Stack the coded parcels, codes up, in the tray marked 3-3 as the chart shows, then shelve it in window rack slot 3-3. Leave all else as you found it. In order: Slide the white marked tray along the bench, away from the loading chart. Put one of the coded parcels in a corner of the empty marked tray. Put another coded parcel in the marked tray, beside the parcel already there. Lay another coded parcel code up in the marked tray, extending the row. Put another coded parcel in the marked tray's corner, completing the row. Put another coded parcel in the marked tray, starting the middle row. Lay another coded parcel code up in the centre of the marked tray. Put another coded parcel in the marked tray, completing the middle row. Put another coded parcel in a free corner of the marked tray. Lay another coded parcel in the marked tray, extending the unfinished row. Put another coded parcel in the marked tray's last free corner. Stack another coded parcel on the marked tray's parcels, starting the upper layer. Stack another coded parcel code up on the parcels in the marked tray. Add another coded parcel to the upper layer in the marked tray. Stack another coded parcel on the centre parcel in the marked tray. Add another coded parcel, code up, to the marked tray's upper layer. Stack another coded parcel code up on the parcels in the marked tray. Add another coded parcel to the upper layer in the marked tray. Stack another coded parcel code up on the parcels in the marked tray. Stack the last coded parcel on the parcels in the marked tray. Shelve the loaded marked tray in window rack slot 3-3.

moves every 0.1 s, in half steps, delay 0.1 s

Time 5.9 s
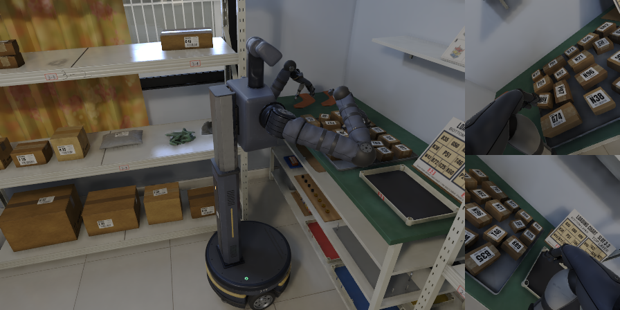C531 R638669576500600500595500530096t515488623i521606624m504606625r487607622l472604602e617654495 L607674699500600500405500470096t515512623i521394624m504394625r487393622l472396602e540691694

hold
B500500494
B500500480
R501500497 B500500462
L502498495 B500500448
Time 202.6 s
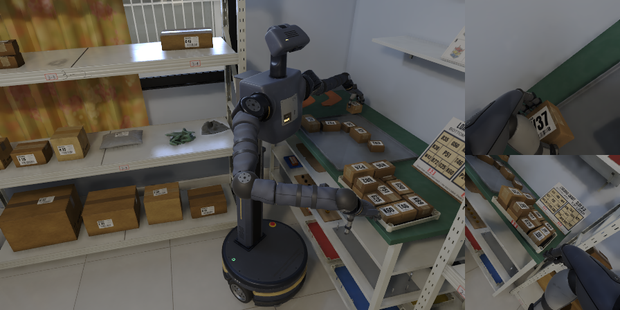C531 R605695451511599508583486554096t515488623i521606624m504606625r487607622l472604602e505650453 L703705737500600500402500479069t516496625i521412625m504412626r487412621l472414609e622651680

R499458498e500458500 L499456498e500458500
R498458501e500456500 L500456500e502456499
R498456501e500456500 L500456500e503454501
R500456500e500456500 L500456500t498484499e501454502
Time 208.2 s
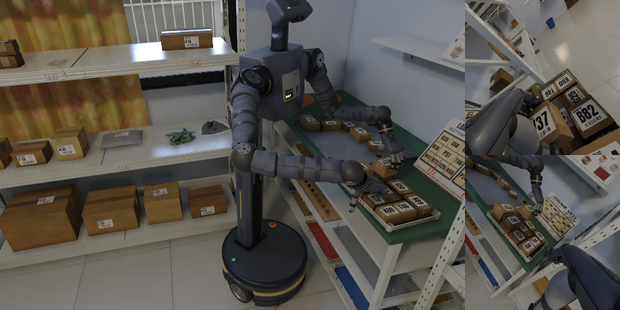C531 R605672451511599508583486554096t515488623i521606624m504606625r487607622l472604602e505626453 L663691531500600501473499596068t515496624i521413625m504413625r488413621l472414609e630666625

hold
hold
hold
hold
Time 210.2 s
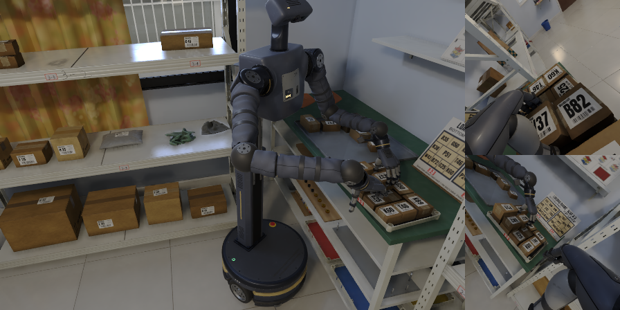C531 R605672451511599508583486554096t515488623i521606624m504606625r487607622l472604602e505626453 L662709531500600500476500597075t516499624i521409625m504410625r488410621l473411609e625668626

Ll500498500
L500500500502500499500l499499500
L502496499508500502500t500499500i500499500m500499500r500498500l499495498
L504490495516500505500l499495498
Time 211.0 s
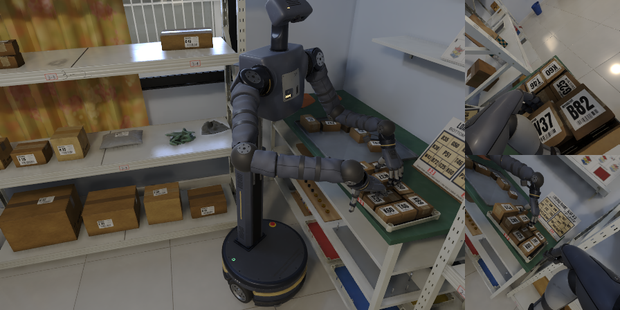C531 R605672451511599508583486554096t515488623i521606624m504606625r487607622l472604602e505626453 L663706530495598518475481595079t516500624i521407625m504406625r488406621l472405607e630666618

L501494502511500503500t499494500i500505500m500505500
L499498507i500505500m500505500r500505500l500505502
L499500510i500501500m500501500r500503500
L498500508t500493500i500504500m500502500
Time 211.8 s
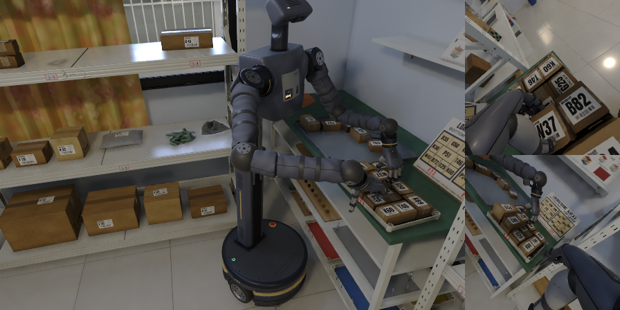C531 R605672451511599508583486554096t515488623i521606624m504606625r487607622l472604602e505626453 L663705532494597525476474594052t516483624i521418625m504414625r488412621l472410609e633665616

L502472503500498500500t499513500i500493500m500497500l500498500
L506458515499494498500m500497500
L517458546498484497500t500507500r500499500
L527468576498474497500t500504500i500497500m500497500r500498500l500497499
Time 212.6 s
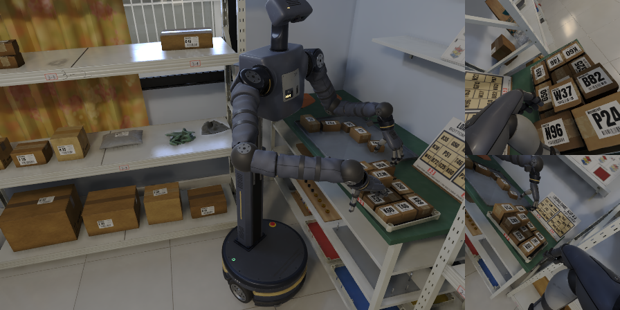C531 R605672451511599508583486554096t515488623i521606624m504606625r487607622l472604602e505626453 L673695558493598518447481582084t515503624i521404625m504404625r488404621l473403606e629662638

L535506598495466496500
L536510597494466494500
L537512598496466493500
L537512598497466495500
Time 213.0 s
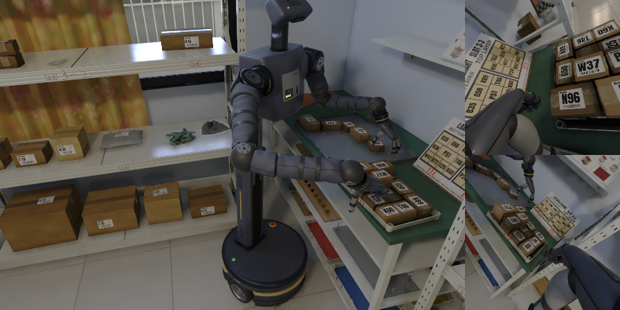C531 R605672451511599508583486554096t515488623i521606624m504606625r487607622l472604602e505626453 L681697579493599512426487566085t515503624i521404625m504403625r488403621l473403606e619659653

L536514597497466495500
L535518598496466493500
L535520598496466493500
L535522598497468495500
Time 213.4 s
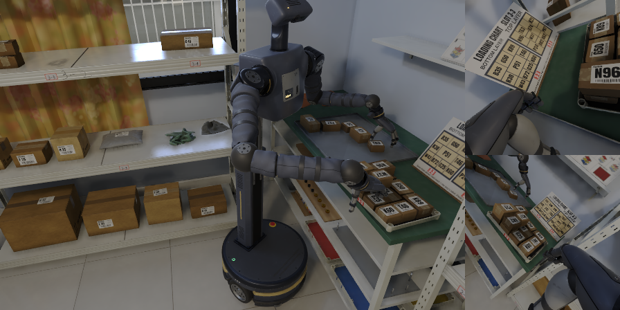C531 R605672451511599508583486554096t515488623i521606624m504606625r487607622l472604602e505626453 L689700601494600506411492544085t515503624i521404625m504403625r488403621l473403606e609658661

L535524595496468493500
L534526593496468493500
L531528588497468495500
L528528578497472495500
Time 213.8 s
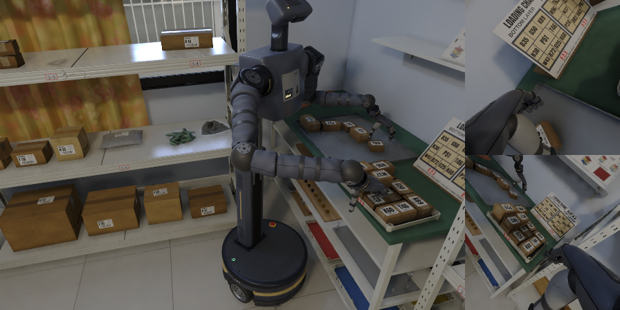C531 R605672451511599508583486554096t515488623i521606624m504606625r487607622l472604602e505626453 L697706622498600502402497521085t515503624i521404625m504403625r488403621l473403606e602659662

L522524559498480497500
L514518540499486498500
L509508520499492498500
hold
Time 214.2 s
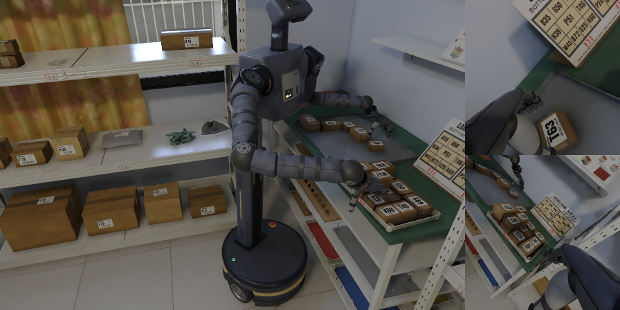C531 R605672451511599508583486554096t515488623i521606624m504606625r487607622l472604602e505626453 L700710632499600500400499510085t515503624i521404625m504403625r488403621l473403606e601659662

hold
hold
hold
L500518500
L500538500499500498500
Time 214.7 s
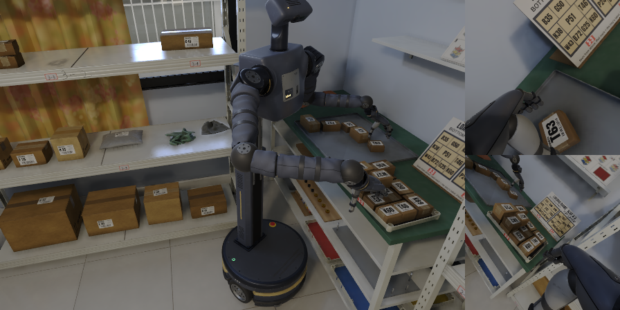C531 R605672451511599508583486554096t515488623i521606624m504606625r487607622l472604602e505626453 L700710631500600500400500510085t515503624i521404625m504403625r488403621l473403606e601660661

L500546500
L500546500
L500540500
L500534500
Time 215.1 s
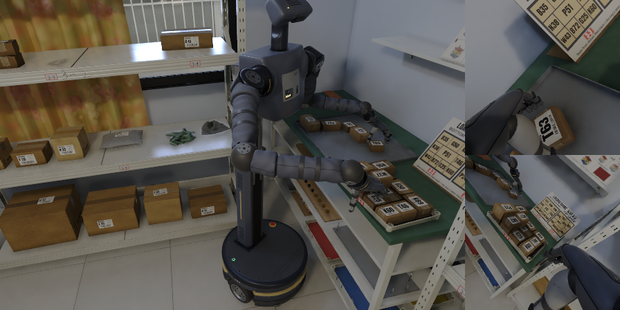C531 R605672451511599508583486554096t515488623i521606624m504606625r487607622l472604602e505626453 L700720631500600500400500510085t515503624i521404625m504403625r488403621l473403606e601662658

L500522500
L500512500
hold
hold
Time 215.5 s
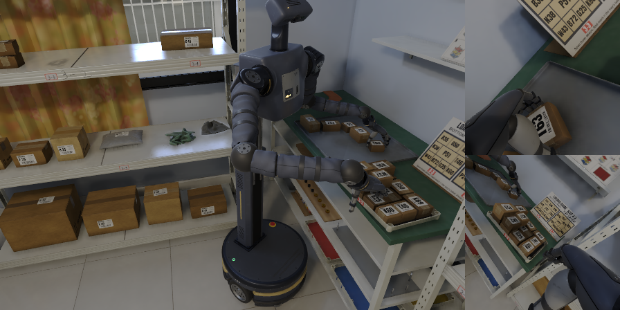C531 R605672451511599508583486554096t515488623i521606624m504606625r487607622l472604602e505626453 L701725631500600500400500510085t515503624i521404625m504403625r488403621l473403606e601663657

Lt500496500i500504500m500504500r500505500l500503502
Lt500495500i500505500m500505500l500504502
Li500505500m500505500r500505500
Lt500496500i500505500m500505500r500505500l500503501
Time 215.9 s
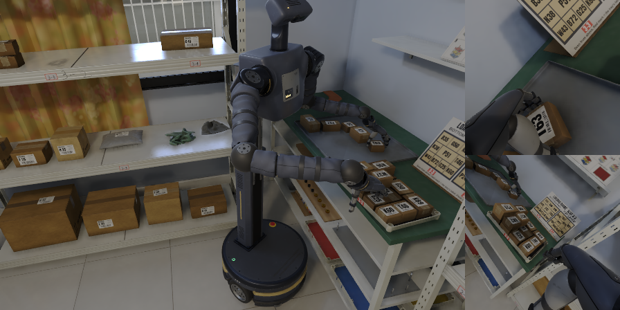C531 R605672451511599508583486554096t515488623i521606624m504606625r487607622l472604602e505626453 L701725631500600500400500510077t515499625i521408625m504407625r488408621l473406607e601663657

Lt500496500i500505500m500505500r500505500l500504501
Lt500496500i500505500m500505500r500505500l500503501
Lt500501500i501500500m500505500r500501500l500508501
Lt500494500i500502500m500501500l500505501
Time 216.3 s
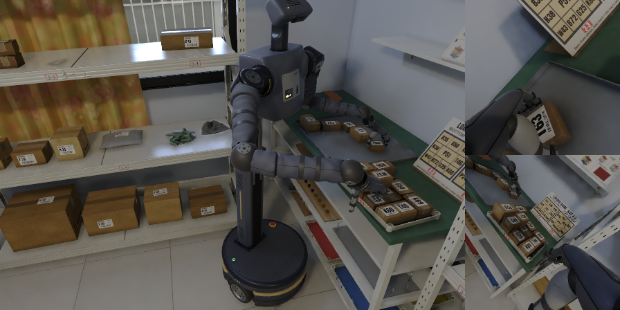C531 R605672451511599508583486554096t515488623i521606624m504606625r487607622l472604602e505626453 L701725631500600500400500510071t515498624i521412625m504412625r488412621l473410609e601663657

Lt500488501i500504501r500501500
Lt500482500i500507500m500501500r500502500
Lt500484500m500503500
L500494500i500508500m500504500
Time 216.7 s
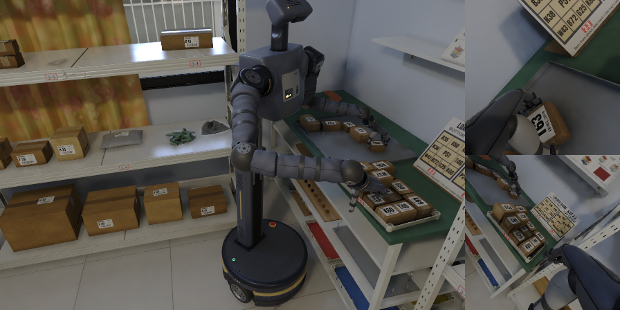C531 R605672451511599508583486554096t515488623i521606624m504606625r487607622l472604602e505626453 L701725631500600500400500510070t516496625i521412626m504411625r488412621l473413609e601663657

L500488500t499486500r500503500
L499470498
L496454493500504500500
L493440472500512500500
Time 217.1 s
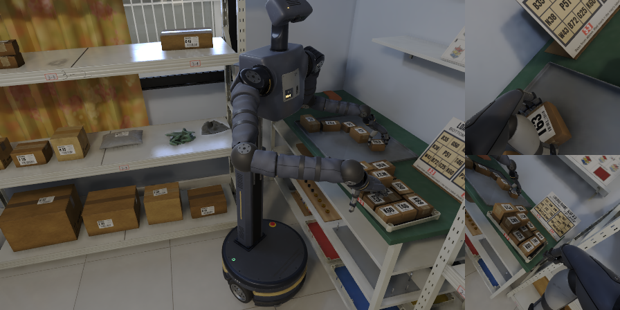C531 R605672451511599508583486554096t515488623i521606624m504606625r487607622l472604602e505626453 L701721631500600500400500510069t516496625i521412626m504412626r488413621l473413609e600662658

L491436448500518500500
L488442426500526500500
L483452413501532502500
L482456407501534502500
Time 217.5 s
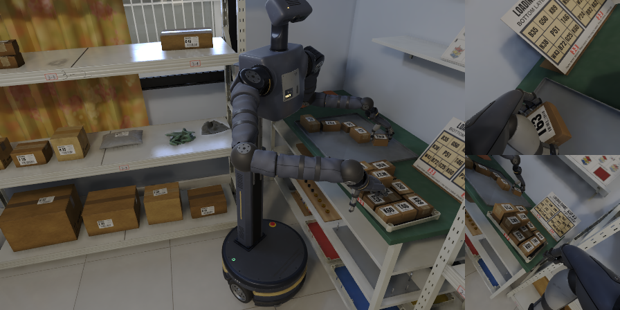C531 R605672451511599508583486554096t515488623i521606624m504606625r487607622l472604602e505626453 L698707618501600500404501526069t516496625i521412626m504412626r488413621l473413609e604659662

L483460406500534500500
L483464406500534500500t498486500
L482466404498534501500
L482470404498534501500
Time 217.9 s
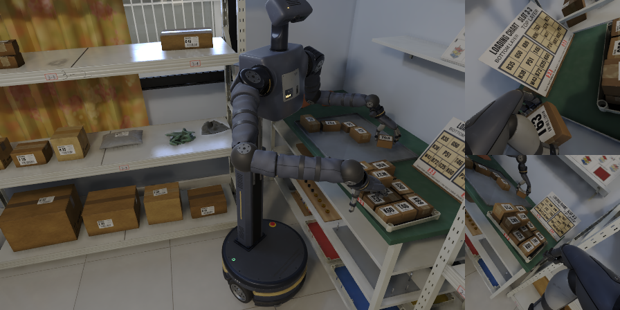C531 R605672451511599508583486554096t515488623i521606624m504606625r487607622l472604602e505626453 L694698597500600501414500551069t515496625i521412626m504412626r488413621l473413609e613657660

L481474402498534501500
L481480402500536500500e547504462
L481486402500536500500
L481492402498536501500
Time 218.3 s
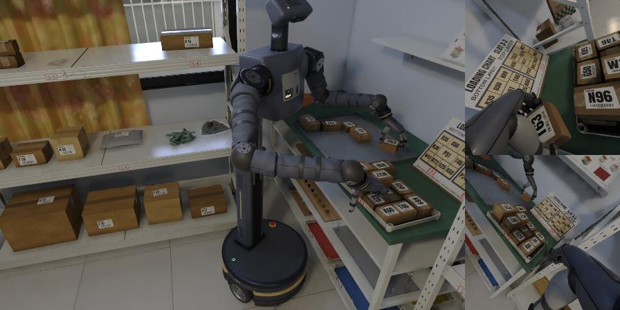C531 R605672451511599508583486554096t515488623i521606624m504606625r487607622l472604602e505626453 L690693575500600501431499572069t515496625i521413626m504412626r488413621l473413609e624658651

L481496402498534501500
L481500402498534501500
L481506402498534501500
L483510409499534498500
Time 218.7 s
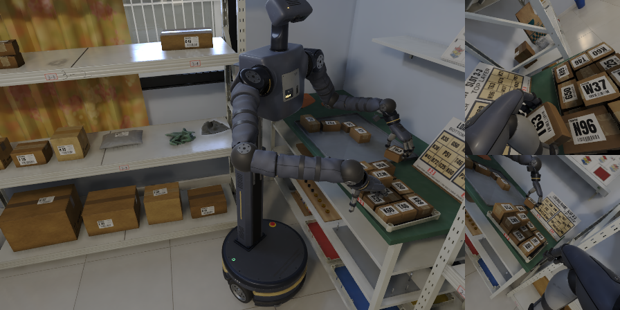C531 R605672451511599508583486554096t515488623i521606624m504606625r487607622l472604602e505626453 L686693556500600501450499586069t515496625i521413626m504412626r488413621l473413609e632659642

L484514419499530498500
L487512436498522501500
L491510457498516501500
L495506480
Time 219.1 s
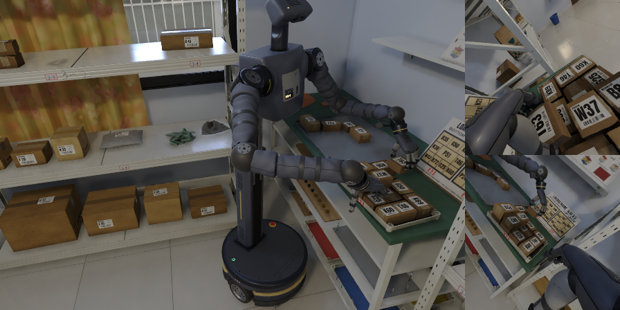C531 R605672451511599508583486554096t515488623i521606624m504606625r487607622l472604602e505626453 L683696537500600501472499596069t515496625i521413626m504412626r488413621l473413609e638660626

hold
hold
hold
L498510501499504498500
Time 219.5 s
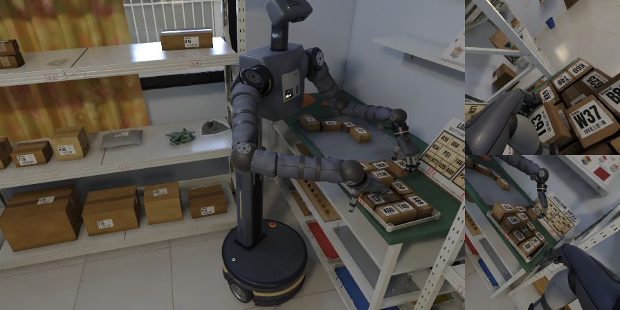C531 R605672451511599508583486554096t515488623i521606624m504606625r487607622l472604602e505626453 L682696535500600500473500596069t515496625i521413626m504412626r488413621l473413609e638660626

L497522502499508498500
L495532503
L499538503
L498542501
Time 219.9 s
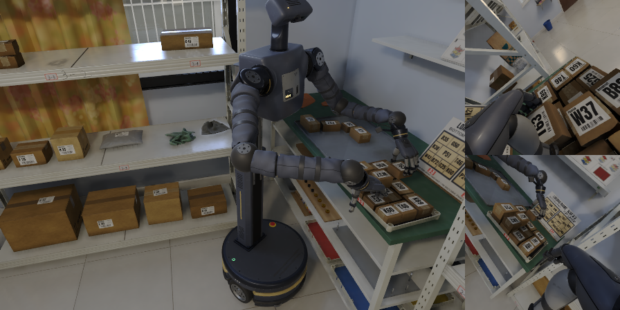C531 R605672451511599508583486554096t515488623i521606624m504606625r487607622l472604602e505626453 L682702536501600500477500597069t515496625i521413626m504412626r488413621l473413609e636661626

L500542500
L500536500
L500526500
L500518500
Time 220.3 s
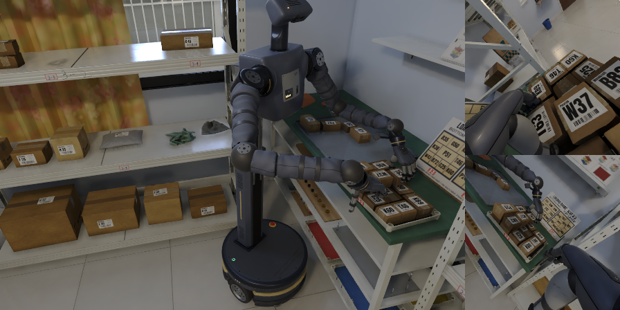C531 R605672451511599508583486554096t515488623i521606624m504606625r487607622l472604602e505626453 L682710536500600500477500597069t515496625i521413626m504412626r488413621l473413609e634662625

L498512501t499489500i500505500m500502500r500502500l501501500
L500506500t500496500i500502500m500501500r500501500
L500502500t500501500i500499500m500499500r500499500l500499500
Lt500502500i500498500m500498500r500498500l500498500
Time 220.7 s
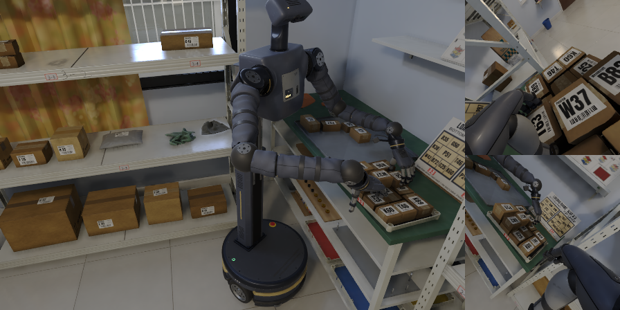C531 R605672451511599508583486554096t515488623i521606624m504606625r487607622l472604602e505626453 L682713536501600500477500597071t515497624i521412626m504412626r488412621l473413609e634663625

Lt500503500i500496500m500496500r500496500l499494499
Ll500497500
hold
hold
L500498500501500502500
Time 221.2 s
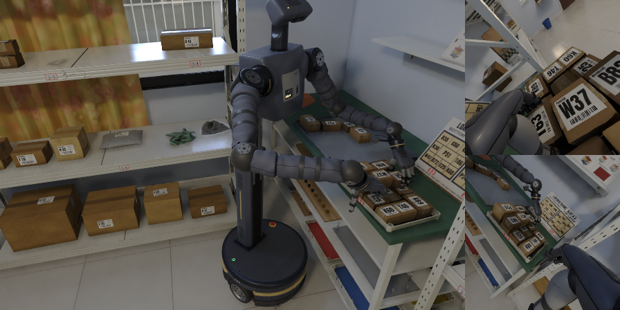C531 R605672451511599508583486554096t515488623i521606624m504606625r487607622l472604602e505626453 L682713536501600500477500597077t515500624i521408626m504408626r488409621l473409609e634663625

L502494499508500502500t500499500i500499500m500498500r500497500l500495498
L504492495516500505500
L503490494522498506500i500498500
L505486493526498506500t500501500
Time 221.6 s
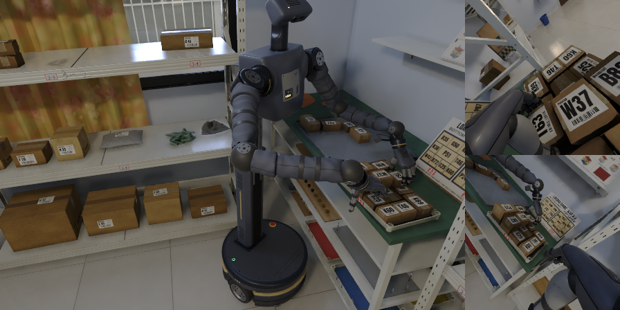C531 R605672451511599508583486554096t515488623i521606624m504606625r487607622l472604602e505626453 L682712536498600508477492597078t515500624i521407626m504406626r488406622l473405607e637661621

L503486494524498505500t500501500
L502488496519498505500t500496500i500504500m500504500r500504500l500501501
L502496503511500503500m500505500r500505500l500507503
L499498507t500495500i500504500r500505500l500503501
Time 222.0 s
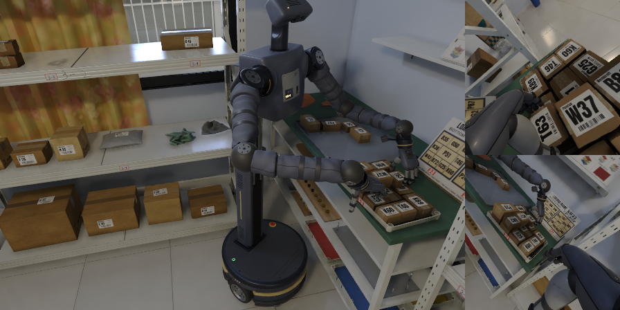C531 R605672451511599508583486554096t515488623i521606624m504606625r487607622l472604602e505626453 L683709535494597524476475594076t515499624i521408626m504408626r488408621l473405607e641659614

L498500508t500495500i500504500m500504500r500504500l500504501
L498500508t500497500i500501500m500501500
L498500508t500492500i500504500m500502499l499500500
L498498508t500490500i500505500m500503499l499496499
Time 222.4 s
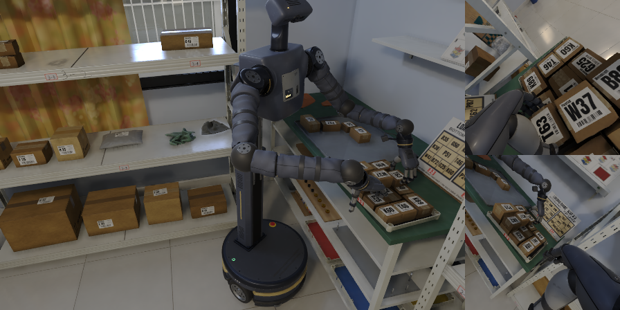C531 R605672451511599508583486554096t515488623i521606624m504606625r487607622l472604602e505626453 L682709537494597525476475594067t515493624i521412626m504412626r488413621l474414610e641659616

L499494503t500494500i500504500m500502500l499496499
L501492497t500502500i500499500m500499500r500499500
Lt500508500i500496500
L499498498t500508500m500498500l500499500
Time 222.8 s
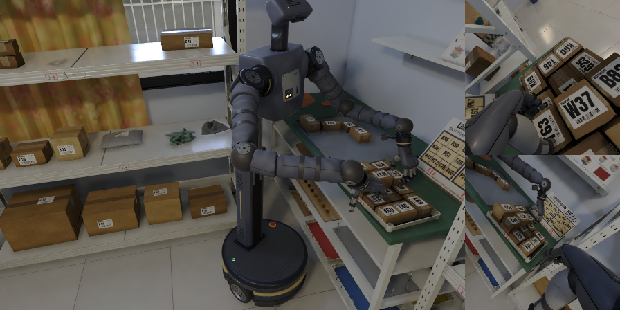C531 R605672451511599508583486554096t515488623i521606624m504606625r487607622l472604602e505626453 L682708537494597524476475594057t515487625i521415626m504414625r488413621l473410609e641659616

Lr500499500
hold
L501496502
L500476504500498500500
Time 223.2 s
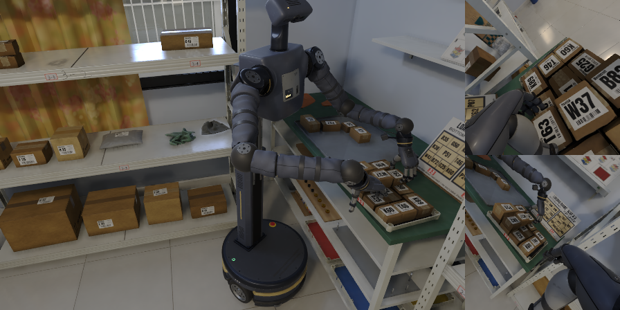C531 R605672451511599508583486554096t515488623i521606624m504606625r487607622l472604602e505626453 L682708537494597525476475594068t515494625i521412626m504412625r488411621l473410609e641658616

L500454512500496500500
L501452543499488498500e498498540
L501462578498478497500t500505500i500496500m500495500r500496500l499495498
L499476599498472497500t500507500i500493500m500493500r500493500l499493497
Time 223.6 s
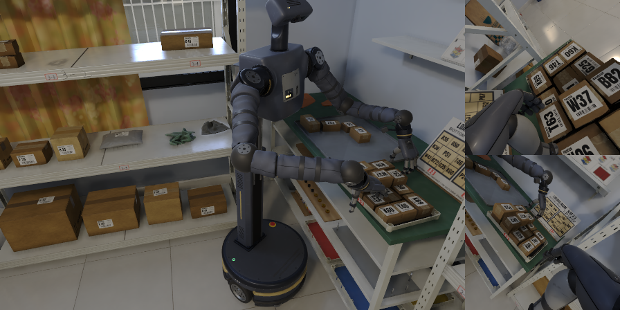C531 R605672451511599508583486554096t515488623i521606624m504606625r487607622l472604602e505626453 L682698546493597523467476591069t515495625i521411626m504411625r488411622l473410609e640658626

L501488607498470497500
L502496609498470497500
L502500609497470495500
L499502608497470495500e447482590
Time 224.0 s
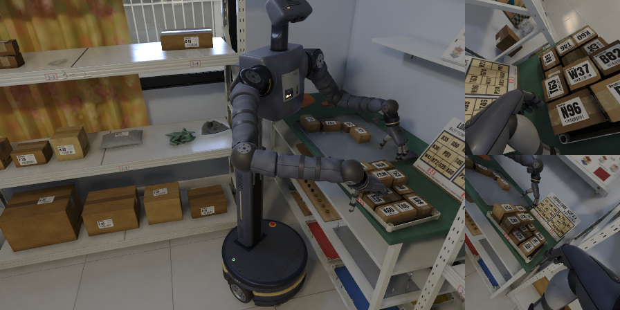C531 R605672451511599508583486554096t515488623i521606624m504606625r487607622l472604602e505626453 L683697570492598519446480582081t515501625i521405626m504405625r488405621l473407608e632655648

L499502608500470496500e441482579
L499504608500470496500
L499506608498470497500
L499506608498470497500
